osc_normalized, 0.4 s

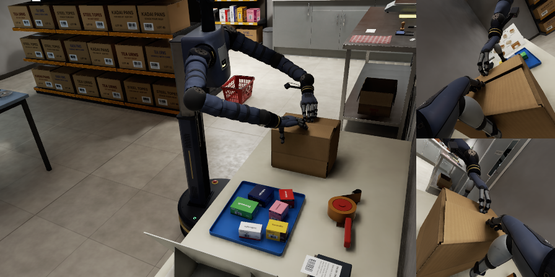R 515 -245 972, 27 27 -92, 64 66 39, 96, tips 15 -12 123, 23 108 123, 4 109 124, -12 107 122, -28 104 102. L 555 -88 971, 7 -38 -92, -18 90 -39, 96, tips 15 12 123, 21 -107 124, 4 -108 125, -13 -107 122, -28 -103 103. Base. Camera 707 -1684 1786, -34 80 -49, 93 35 -9

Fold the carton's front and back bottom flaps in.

[0.001, -0.038, 0.149, 0.002, 0.003, 0.007, -1.00, 0.000, 0.000, 0.000, -0.010, -0.014, 0.001, 0.002, -0.016, 0.008, 0.000, 0.000, 0.000, 0.000, 0.000, 0.000, 0.006, 0.023, 0.152, 0.000, 0.000, 0.000, -1.00, 0.000, 0.000, 0.000, 0.000, 0.000, 0.000, 0.003, 0.007, 0.004, 0.000, 0.000, 0.000, 0.000, 0.000, 0.000, 0.000, 0.000, 0.000]
